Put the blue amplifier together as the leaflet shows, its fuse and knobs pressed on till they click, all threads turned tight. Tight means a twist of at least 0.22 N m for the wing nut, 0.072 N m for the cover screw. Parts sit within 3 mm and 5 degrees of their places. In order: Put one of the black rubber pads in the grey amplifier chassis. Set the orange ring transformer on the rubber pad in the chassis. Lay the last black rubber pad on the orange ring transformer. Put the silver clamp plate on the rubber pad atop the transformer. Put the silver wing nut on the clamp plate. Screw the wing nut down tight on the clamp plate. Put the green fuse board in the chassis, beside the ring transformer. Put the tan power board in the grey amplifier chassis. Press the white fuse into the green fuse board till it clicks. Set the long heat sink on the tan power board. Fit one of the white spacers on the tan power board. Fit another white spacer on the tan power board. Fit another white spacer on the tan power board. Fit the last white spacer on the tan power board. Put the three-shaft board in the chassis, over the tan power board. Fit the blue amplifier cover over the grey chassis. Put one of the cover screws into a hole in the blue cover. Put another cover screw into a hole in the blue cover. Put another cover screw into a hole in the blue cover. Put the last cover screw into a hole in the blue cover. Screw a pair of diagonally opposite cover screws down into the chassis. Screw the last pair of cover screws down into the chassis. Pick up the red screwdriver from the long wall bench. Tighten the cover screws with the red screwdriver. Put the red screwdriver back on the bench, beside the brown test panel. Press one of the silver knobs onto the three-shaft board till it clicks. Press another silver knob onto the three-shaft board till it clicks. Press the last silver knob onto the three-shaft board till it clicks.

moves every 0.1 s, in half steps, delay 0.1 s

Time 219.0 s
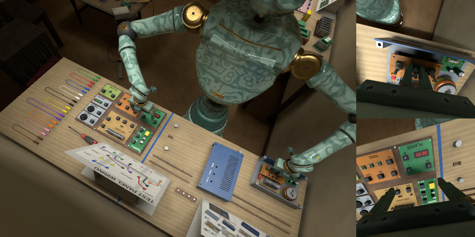C563 R474728366500600500589500455110e456655433 L654745296501600500588499453016e699646332

R518508452499474496500 L500502500500500500509
R527512427499462494500
R533514412497454493500 L500496500
R539516403497448491500 L500474502
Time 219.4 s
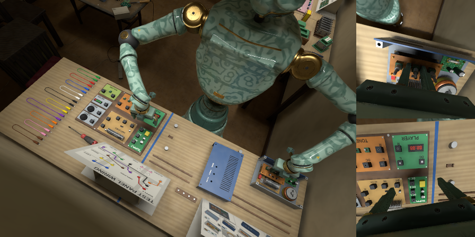C563 R479730352505600500598495479110e459660420 L654745296501600500588499453025e699647332

R539516403497446491500 L498450502
R536516409497450493500 L489428504500496500500
R534514421499456494500 L470422509500492502500
R525510435499464494500 L439444522502488502500
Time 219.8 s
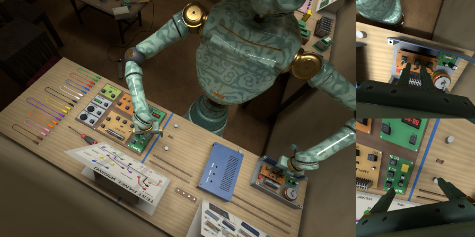C563 R487734332511599503598489516110e469665400 L651732297500600499590499456025e701640334

R518508452499474496500 L411472532504484503500
R510504475500486500500 L399492535504482503500
L397500535502482502500e456550462
L396502537502482502500
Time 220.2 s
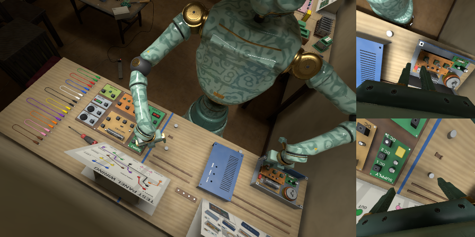C563 R489735326512599505595487528110e474666393 L631729303499600501594501467025e695648328

L396502537501482504500
L397504535501482504500
R500500500 L397502535502484502500
L397502535502484502500
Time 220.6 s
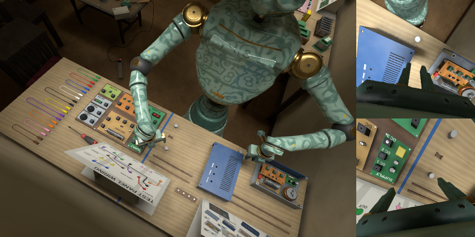C563 R489735326512599504595487528110e474666393 L609729311497600501598504480025e681660320

L399502535499482504500
L399502535499482504500
L399502535501482504500
L397502535501482504500
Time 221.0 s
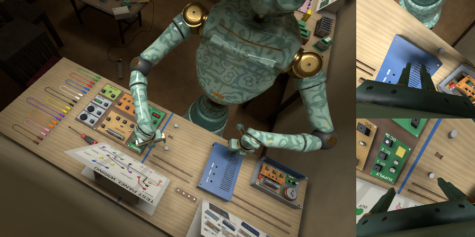C563 R489735326512599504595487528110e474666393 L587730318494600501600506493025e662669314

L399502535501482504500
L399502535499484504500
L399500535499484504500
L397500535499482504500
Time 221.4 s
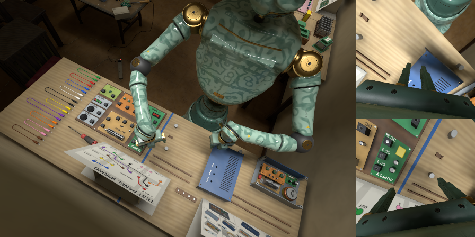C563 R489735326512599504595487528110e474666393 L564731326492600500600508506025e640674313

L399502535499482504500
L399502535499484504500
L401502534499484504500
L407506531499484504500
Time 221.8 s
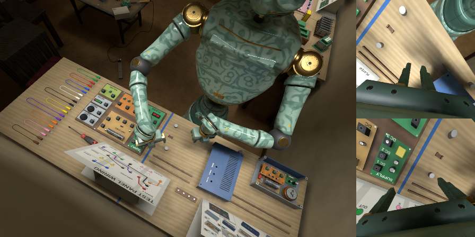C563 R489735326512599504595487528110e474666393 L542731333491600498598510519025e618676318

L418514527499486504500
L442522520499488504500
L465526512499492504500
L485516504499496504500
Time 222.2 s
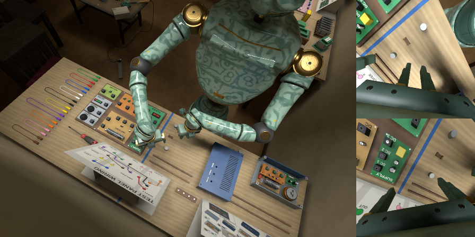C563 R489735326512599504595487528110e474666393 L529735338489599497596511527025e606678324

L498506500
hold
hold
B500500501
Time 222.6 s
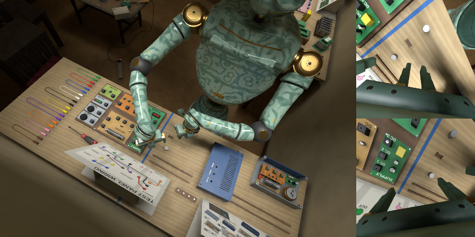C563 R489735326512599504595487528110e474666393 L529736338488599497595512528025e606678325

B500499506
B501497515
B501496526
B502494537
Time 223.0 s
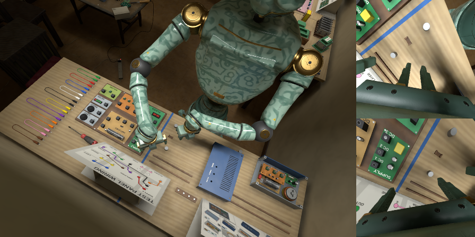C563 R492735322512599505594487532110e474666389 L531736335488599496594512532025e609678326

B502492546
B503491555
B503490563
B504488570
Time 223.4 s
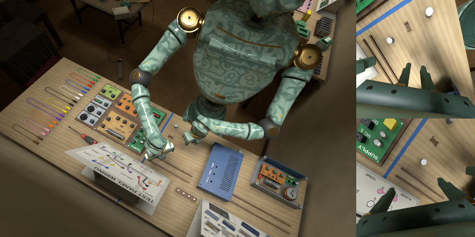C563 R505735308511599507588487546110e476666371 L541736328489599495588512546025e619678331

B504487575
B504487578
B505487580
B505487580
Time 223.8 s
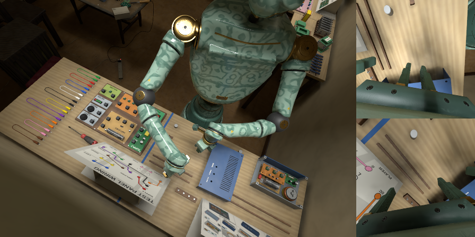C563 R526735292509599509575487565110e483666347 L557736319490599492575512565025e632678340

B504487579
B504487576
B504488572
B504489567
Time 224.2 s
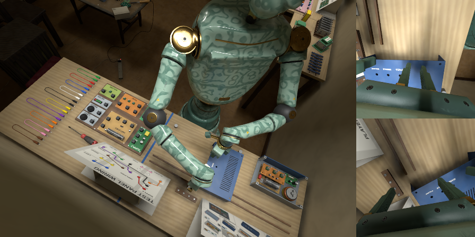C563 R550735282507599511558487581110e496666325 L574736315492599490558512581025e643678353

B503490559
B503491551
L498498502 B502493542
B501495532
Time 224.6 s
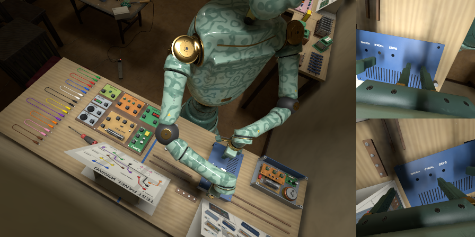C563 R568735278505599512545487589110e508666312 L586736314494599489545512589025e648678363

B501497521
B501498509
hold
R498500500500500498500
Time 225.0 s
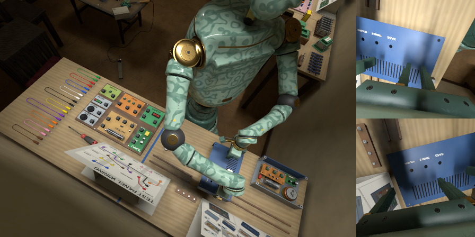C563 R572735277505599512541487590110e511666309 L589736314494599489541512590025e649678365

hold
hold
hold
R499512506 L500500500500500500540
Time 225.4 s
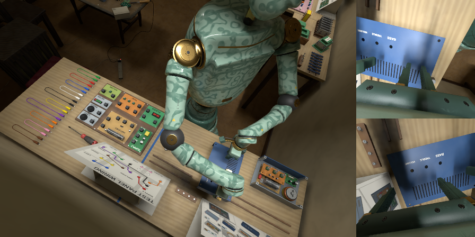C563 R572735277505599512541487590110e510666309 L589736314494599489541512590025e649678365

R498524510500498502500 L500500500500500500540
R499528508 L500498502500500500540
R499526504 L500500502500500500540
R500516502 L500510500498500500540
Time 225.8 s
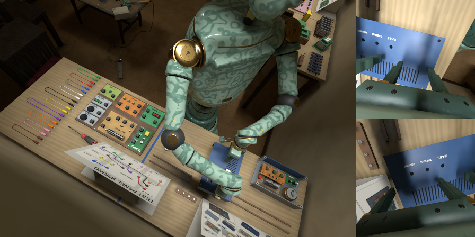C563 R572741278504599512540487591110e512669311 L589736314494599489541512590070e649678365

L500520500498500498540
L502524500
L500520500
R501498504 L498512498
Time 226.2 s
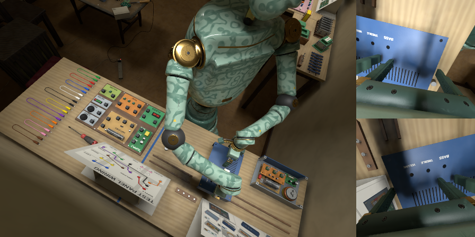C563 R572742278504599512540487591110e512669311 L589741314496599488541512590110e648680366

R503498509 L495504493
R504500511 L493500491
R504500511 L494498489
R506500513
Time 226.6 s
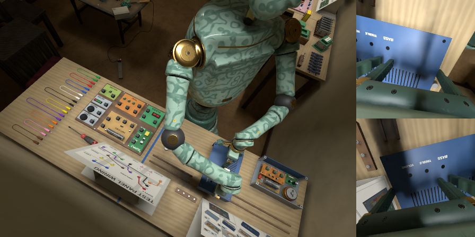C563 R572742279504599511541489591110e511669311 L588742313496599490542511590110e646680365

hold
hold
R510498514 L495496491
R511500516 L496496489
hold
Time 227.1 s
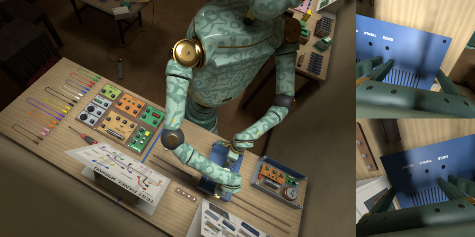C563 R572742279503599510541490591110e511669311 L588742313496599491542510590110e645679365

hold
R511498516
hold
L496494489
R509492516 L496488489
R509484516 L495480491
R511470516 L495466491
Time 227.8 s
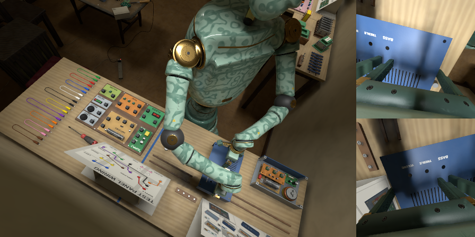C563 R571740279503599510541490591110e510669311 L588741313496599490542510590110e646679365

R511456516 L495450491
R511442516 L496438489
R509436516 L495432491
R511434518505502495500 L498430489495504503500
